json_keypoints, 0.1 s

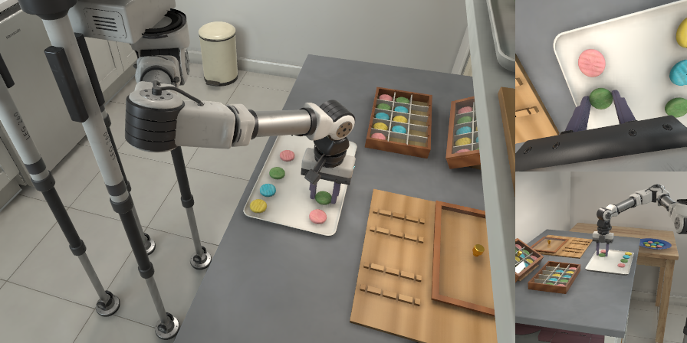R 665 -89 20, 0 0 -100, -100 0 0, 40. Base. Camera 738 -783 758, -24 68 -69, 95 31 -2
{"arm": {"points": [665.2, -89.1, 140.2, 694.8, -89.3, 20.1, 634.9, -89.2, 20.3]}, "base": [0.0, 0.0, 0.000]}

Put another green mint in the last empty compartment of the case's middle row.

{"arm": {"points": [666.4, -86.6, 156.2, 694.6, -86.7, 36.1, 637.6, -86.7, 36.3]}}
